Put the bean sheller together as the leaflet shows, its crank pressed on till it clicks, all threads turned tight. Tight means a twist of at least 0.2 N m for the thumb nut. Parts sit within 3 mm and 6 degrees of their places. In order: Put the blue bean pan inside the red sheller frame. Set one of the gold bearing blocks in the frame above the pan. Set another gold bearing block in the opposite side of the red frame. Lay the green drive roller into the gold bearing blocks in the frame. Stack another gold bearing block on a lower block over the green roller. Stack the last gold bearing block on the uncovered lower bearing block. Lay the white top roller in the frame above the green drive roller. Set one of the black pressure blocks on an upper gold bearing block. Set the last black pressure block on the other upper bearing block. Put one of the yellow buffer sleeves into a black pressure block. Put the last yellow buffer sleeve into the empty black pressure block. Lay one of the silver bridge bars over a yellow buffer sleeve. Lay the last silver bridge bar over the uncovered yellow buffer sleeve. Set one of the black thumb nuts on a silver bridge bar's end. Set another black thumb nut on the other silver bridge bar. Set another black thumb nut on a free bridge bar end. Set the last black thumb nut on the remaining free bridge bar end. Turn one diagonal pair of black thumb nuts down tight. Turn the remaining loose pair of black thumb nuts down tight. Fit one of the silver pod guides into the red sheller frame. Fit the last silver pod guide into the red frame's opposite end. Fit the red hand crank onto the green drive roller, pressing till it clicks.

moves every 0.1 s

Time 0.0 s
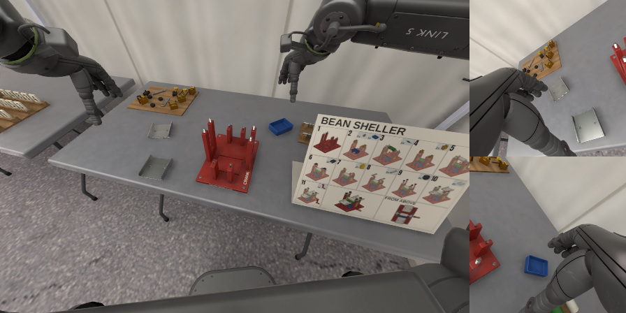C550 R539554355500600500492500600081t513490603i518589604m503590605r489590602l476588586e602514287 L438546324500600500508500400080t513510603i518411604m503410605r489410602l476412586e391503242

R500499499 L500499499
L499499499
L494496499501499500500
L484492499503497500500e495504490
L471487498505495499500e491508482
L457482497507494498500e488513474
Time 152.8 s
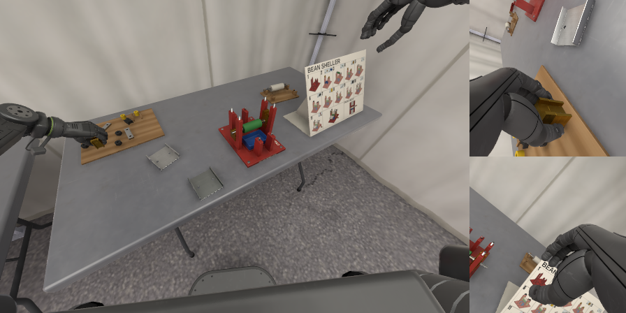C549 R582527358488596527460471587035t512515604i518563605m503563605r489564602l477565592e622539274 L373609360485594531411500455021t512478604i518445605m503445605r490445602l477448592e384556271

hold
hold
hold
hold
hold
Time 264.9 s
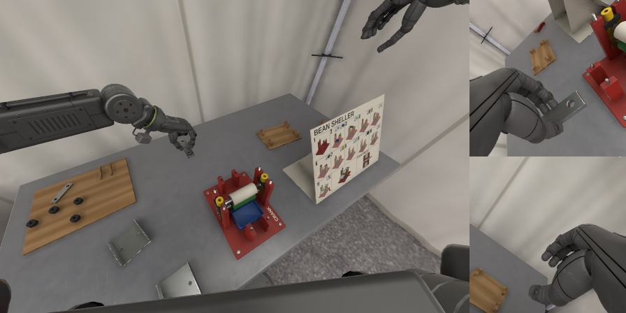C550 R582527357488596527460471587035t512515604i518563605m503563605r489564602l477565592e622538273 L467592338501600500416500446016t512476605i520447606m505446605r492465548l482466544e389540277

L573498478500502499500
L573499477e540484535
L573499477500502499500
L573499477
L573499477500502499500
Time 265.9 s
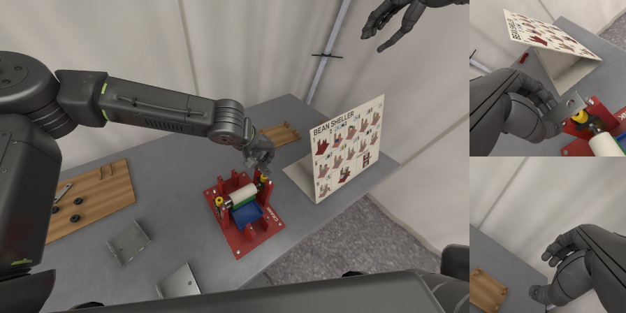C550 R582527357488596527460471587035t512515604i518563605m503563605r489564602l477565592e621538273 L523594321501600499414500449016t512476605i520447606m505446605r492465548l482466544e428531302

L522521492
hold
L501505499
hold
hold
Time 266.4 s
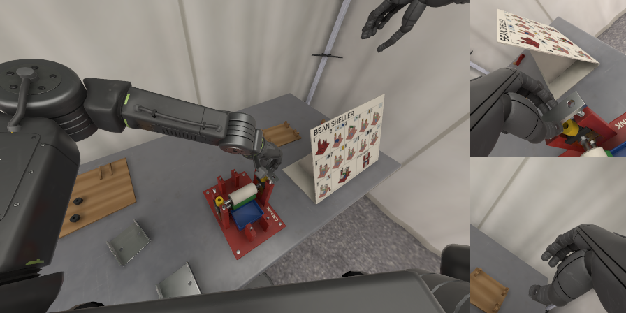C550 R581527357488596527460471587035t512515604i518563605m503563605r489564602l477565592e621538273 L527598319502600499414501449016t512476605i520447606m505446605r492465548l482466544e434534304

L499499499
hold
hold
L497499499
hold
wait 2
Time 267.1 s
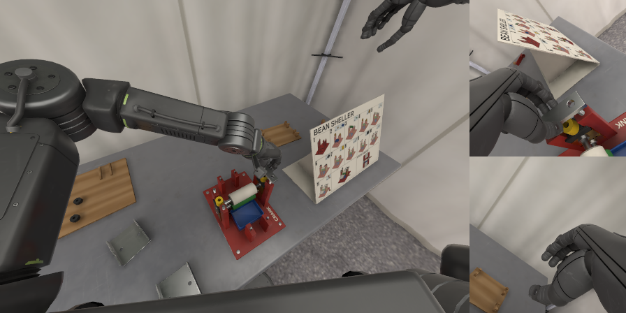C550 R581527357488596527460471587035t512515604i518563605m503563605r489564602l477565592e621538273 L527598320502600499414501449016t512476605i520447606m505446605r492465548l482466544e433534304

hold
hold
L498499498501501500500
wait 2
L498503499500500500500
L499507499
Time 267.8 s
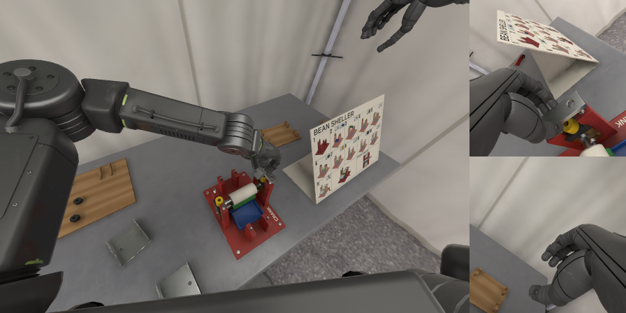C550 R582527357488596527460471587035t512515604i518563605m503563605r489564602l477565592e621538273 L526599320501600500414501450016t512476605i520447606m505446605r492465548l482466544e433534304

L499511499
L499512499
L499512499
L499511499
L499508498
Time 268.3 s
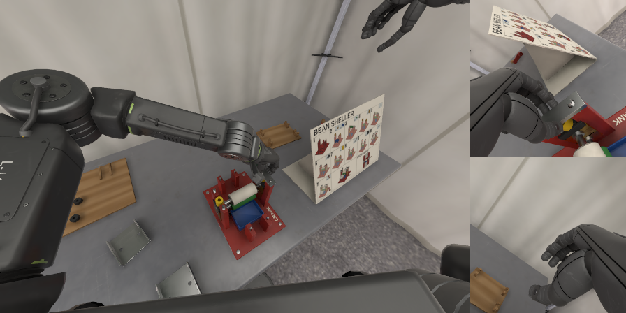C550 R581527357488596527460471587035t512515604i518563605m503563605r489564602l477565592e621538273 L526604320501600500414501450016t512476605i520447606m505446605r492465548l482466544e433537305

hold
hold
L499500499
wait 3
Lt503482494i499510497m500508497r500499499l500499499
Lt501494498i500503499m500503499l500499500
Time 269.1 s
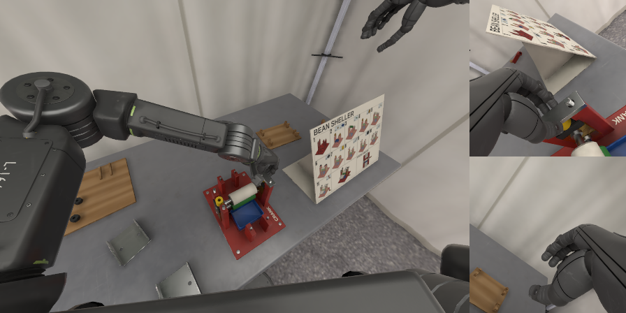C550 R582527357488596527460471587035t512515604i518563605m503563605r489564602l477565592e621538273 L526605320501600500414501450017t513476605i520447606m505446605r492465547l482466543e433538305

Lt500501500i500499500m500499500r500501500l500500501
Lt500501500i499498500r500501501l500501501
Lt500501500i499498500m500498500
Lt500502500i500498500m500498500
Lt500505500i500495500m500494500r500500501
Lt500506500i500494500m500494500r500500503l500500501
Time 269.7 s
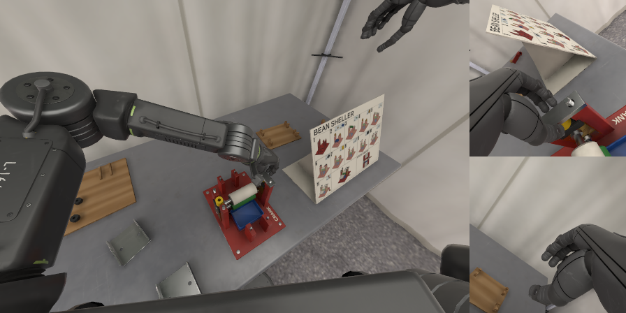C550 R582527357488596527460471587035t512515604i518563605m503563605r489564602l477565592e621538273 L526605320501600500414501450024t512479605i520443606m505442605r492466548l482466544e433538305

Lt500504500m500496500r500501503l501502503
Lr500501503l501501504
Lr500500504
Ll500500502
L499496499r500499503l500500502
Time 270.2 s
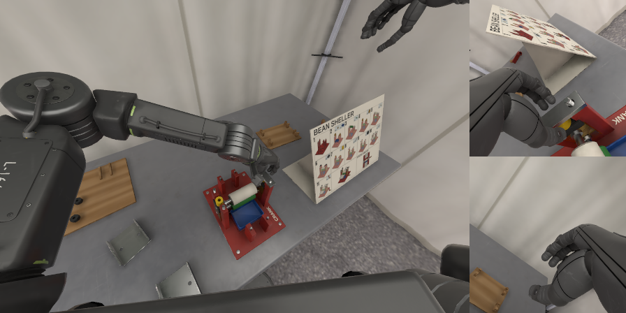C550 R582527357488596527460471587035t512515604i518563605m503563605r489564602l477565592e621538273 L526605320501600500414501450032t512483605i520438606m505438605r492466554l482468548e433538305

L498481499r500500502
L492465501500498500500
L474463506500491500500e477475488
L454472511500484500500e461479483
L437485516500478500500e453489480
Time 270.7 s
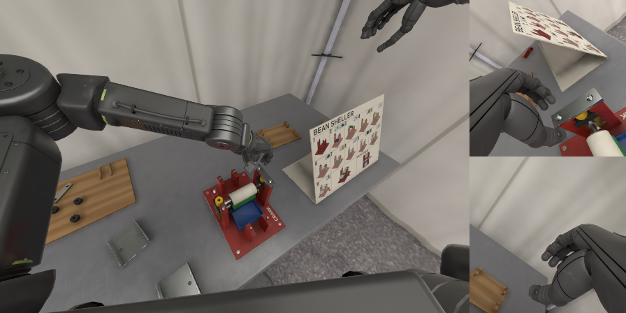C550 R581527357488596527460471587035t512515604i518563605m503563605r489564602l477565592e621538273 L518594322502600500419501441033t512484605i520438606m505438605r492466556l482468550e427531302

L429494518500475500500e448496477
L427498519500474500500e447499474
L426500519500474500500
L426500519500474501500
L425500519500474501500t500501500i500498500m500498500
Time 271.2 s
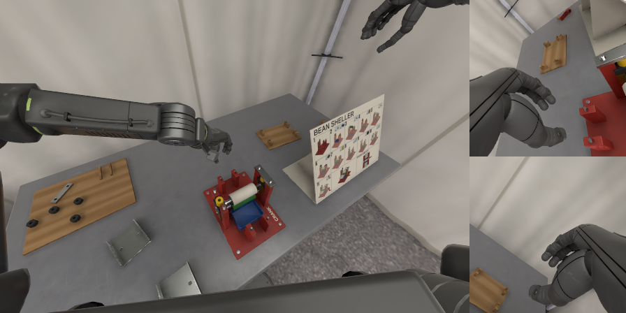C550 R582527357488596527460471587035t512515604i518563605m503563605r489564602l477565592e622539273 L490593330502600501444502417033t512484605i520438606m505438605r492466556l482468550e406531292

L425500520500474501500t500502500e460505468
L425500520500474501500m500498500e465504468
L425500520500474501500e468505468
L425500520500474501500e471507469
L425501519500473501500e475507471
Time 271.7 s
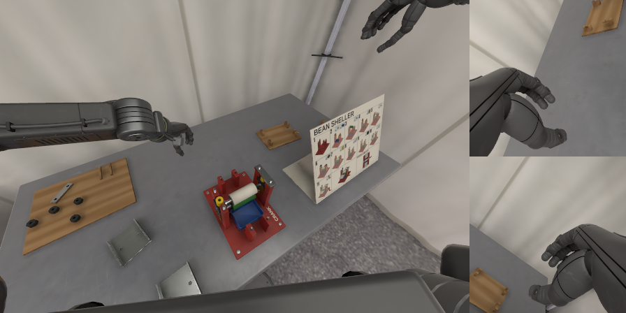C550 R582527357488596527460471587035t512515604i518563605m503563605r489564602l477565592e622539273 L461593339501600501477501403036t512485605i520436606m505436605r492466556l482468550e392533279

L424502518500473501500
L425503515500473501500
L425505512500473501500
L425508507500474501500
L425511503500474501500e484511474
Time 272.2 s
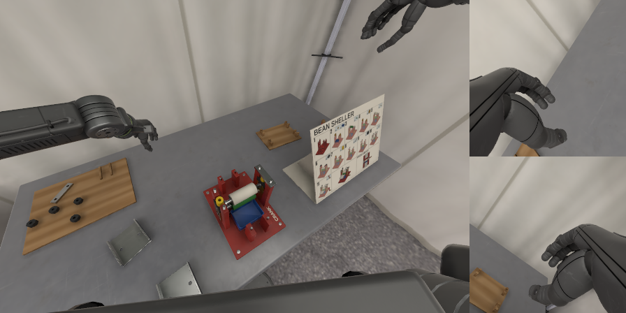C550 R582527357488596527460471587035t512515604i518563605m503563605r489564602l477565592e622538273 L432595345501600501513501401036t512485605i520436606m505436605r492466556l482468550e383538267

L426515497500473501500e486510475
L426517493500473501500
L428520488500473501500
L428522485500474501500
L429523483500474500500
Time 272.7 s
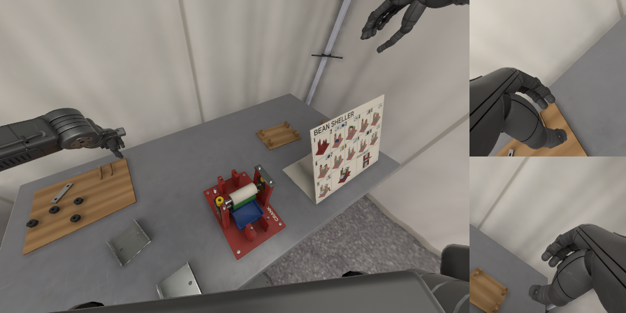C550 R582527358488596527460471587035t512515604i518563605m503563605r489564602l477565592e622539273 L403603342500600501547501412036t512485605i520436606m505436605r492466556l482468550e377543256

L428523483500474500500
L428523483499474501500
L429523482499474501500e496509486
L429524482500474501500e497507489
L430523483500474501500e498506493
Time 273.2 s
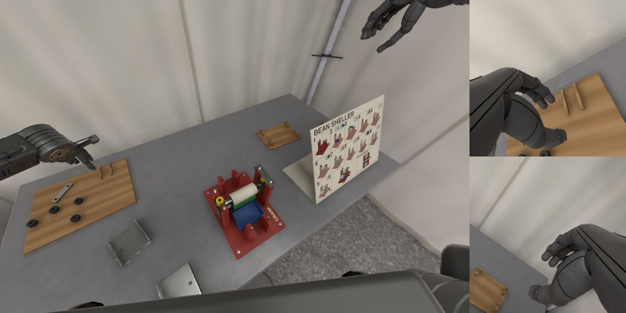C550 R582527358488596527460471587035t512515604i518563605m503563605r489564602l477565592e622539273 L374612336500600500575500434036t512485605i520436606m505436605r492466556l482468550e374548248

L429523483500474501500e499508498
L430523483500474501500
L430523483500474501500
L430523483500474501500
L430523483500474501500
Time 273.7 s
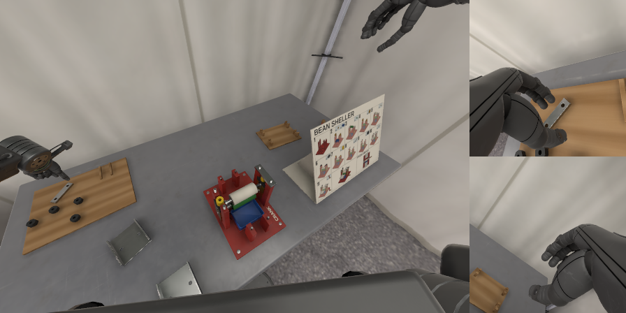C550 R582527358488596527460471587035t512515604i518563605m503563605r489564602l477565592e622538274 L346621329500600500593500464036t512485605i520436606m505436605r492466556l482468550e374551249

L433521484500475501500
L452515488500482501500
L473508493
hold
hold
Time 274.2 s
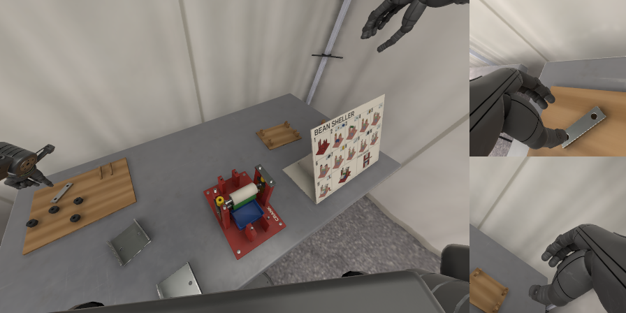C550 R582527358488596527460471587035t512515604i518563605m503563605r489564602l477565592e622538273 L331626326500600500599500483036t512485605i520436606m505436605r492466556l482468550e376553254

hold
hold
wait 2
L502499500
hold
hold
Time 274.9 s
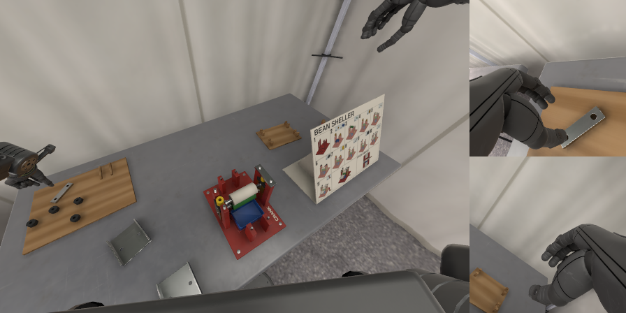C550 R582527358488596527460471587035t512515604i518563605m503563605r489564602l477565592e622538274 L331626326499600500599501483036t512485605i520436606m505436605r492466556l482468550e376553255

hold
hold
L501516500501499499500
L502532500501498499500
L502543500e509513521
L502542500
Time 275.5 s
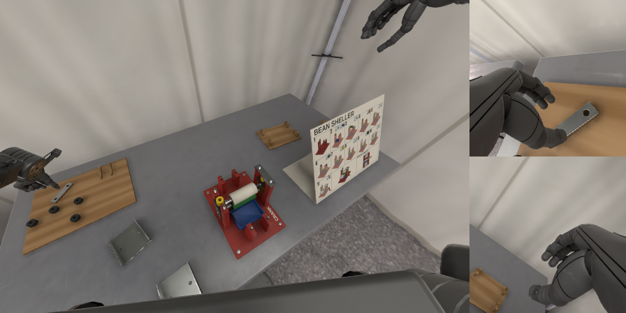C550 R582527358488596527460471587035t512515604i518563605m503563605r489564602l477565592e622538274 L332632327500600500599500484036t512485605i520436606m505436605r492466556l482468550e377556258

L501533499
L501524499
hold
L500506499
hold
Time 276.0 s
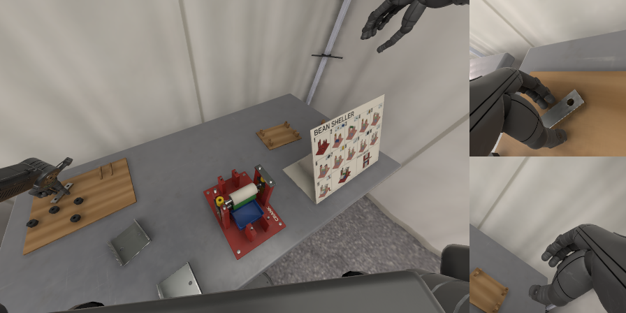C550 R582527357488596527460471587035t512515604i518563605m503563605r489564602l477565592e622539273 L332644327500600500599500485036t512485605i520436606m505436605r492466556l482468550e380560263

Lt501496500i500504500m500503500
Lt501493500i500506500m500505500
Lm500505500
Lt500494500i500507500m500505500
Lt500494499i500508499m500505500
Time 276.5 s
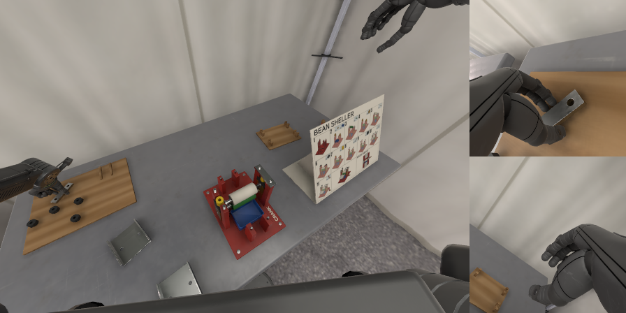C550 R582527358488596527460471587035t512515604i518563605m503563605r489564602l477565592e622539274 L332644327500600501599500485026t513481605i520442606m505441605r492466556l482468550e380560263

Lt500494499i500507499m500505500
Lt500494500i500507500m500505500
Lt500500499i500501500m500505500
Lt500496499i500502499m500502499
Lt501487496i499506497m499505497r500500498l500499499
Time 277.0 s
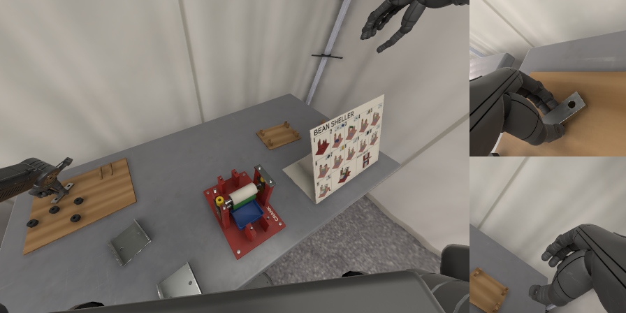C550 R582527358488596527460471587035t512515604i518563605m503563605r489564602l477565592e622539274 L332644327500600501599500485020t512479605i520447606m506447606r492466556l482468550e380560263

Lt502478493i498510496m499508496l501500498
Lt503476492i498511497m499509496r500500497
Ll501500498
L500496499r500500498l500500498
L500490499i499511496r500500498l500500498
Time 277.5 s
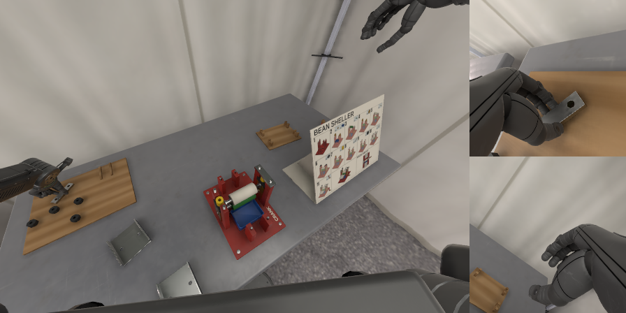C550 R582527358488596527460471587035t512515604i518563605m503563605r489564602l477565592e622539273 L332644327500600500599500485017t512477604i520448605m505447605r492466552l483467547e380560263

L500479499r500500498l500500498e495494489
L500468499
L501459499t502478492m500509496r500500498l500499498
L501457499
L501467499
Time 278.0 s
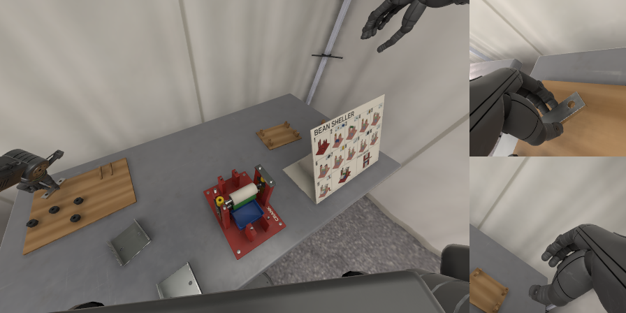C550 R582527357488596527460471587035t512515604i518563605m503563605r489564602l477565592e622538273 L332632327500600500599500485016t512477604i520448605m505447605r492467550l482466544e377556257

L500481499t503478492r499499498l500499499
hold
hold
hold
hold
hold
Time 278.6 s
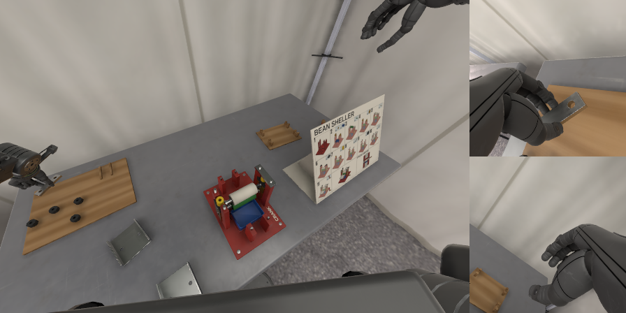C550 R582527358488596527460471587035t512515604i518563605m503563605r489564602l477565592e622538273 L332628327500600500599500485016t512476604i521448605m505447605r491466548l482465543e376555255

B499500500
B491496500
B478490500
B465484500
B462482501
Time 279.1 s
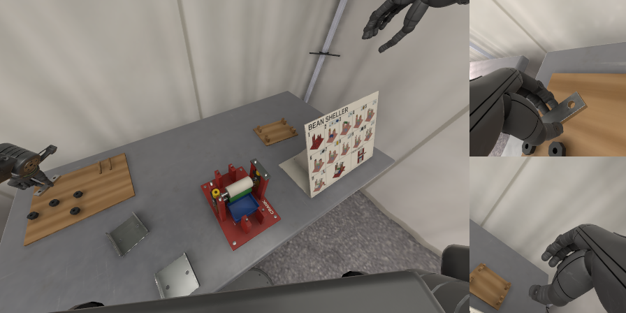C550 R582527357488596527459471587035t512515604i518563605m503563605r489564602l477565592e622538274 L332628326500600500599500485016t512476604i521448605m505447605r491466548l482465543e376554255

B469485501
B484492500
hold
hold
hold
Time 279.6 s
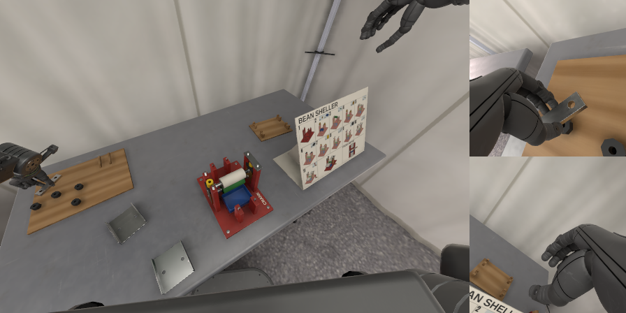C550 R582527358488596526459471587035t512515604i518563605m503563605r489564602l477565592e622538273 L332628327500600500599500485016t512476604i521448605m505447605r491466548l482465543e377555255

hold
hold
L502496497
hold
hold
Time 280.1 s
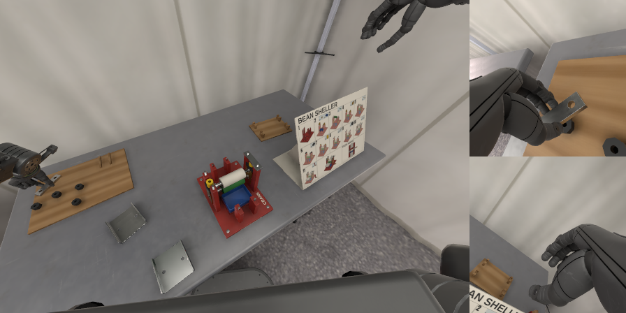C550 R582527358488596527460471587035t512515604i518563605m503563605r489564602l477565592e622538274 L332628327500600500599500485016t512476604i521448605m505447605r491466548l482465543e376555255

hold
hold
hold
hold
hold
